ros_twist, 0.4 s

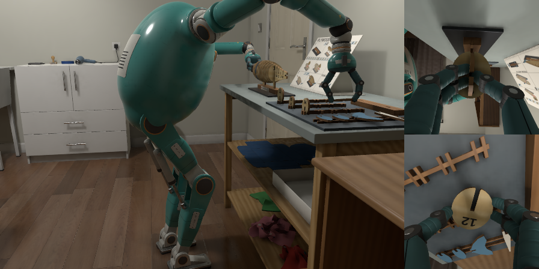R 394 -583 851, -4 -20 -98, 85 -52 7, 56, tips 0 -37 145, 12 37 147, -12 35 147. L 518 166 905, -21 -86 -46, 97 -24 1, 0, tips 0 8 145, 12 -9 146, -12 -9 146. Base. Camera -480 -1473 1017, 37 90 -24, 92 -38 -1

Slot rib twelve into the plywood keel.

right_twist: {linear: {x: 0.076, y: 0.035, z: 0.026}, angular: {x: 0.07, y: -0.11, z: -0.95}}
right_gripper: {position: 0.041}
right_thumb: {thumb_x: 0.000, thumb_y: 0.000, thumb_z: 0.000}
right_index: {index_x: 0.000, index_y: 0.000, index_z: 0.000}
right_middle: {middle_x: 0.000, middle_y: 0.000, middle_z: 0.000}
left_twist: {linear: {x: 0.000, y: 0.000, z: 0.000}, angular: {x: 0.00, y: 0.00, z: 0.00}}
left_gripper: {position: 0.000}
left_thumb: {thumb_x: 0.000, thumb_y: 0.000, thumb_z: 0.000}
left_index: {index_x: 0.000, index_y: 0.000, index_z: 0.000}
left_middle: {middle_x: 0.000, middle_y: 0.000, middle_z: 0.000}
cmd_vel: {linear: {x: 0.000, y: 0.000}, angular: {z: 0.000}}
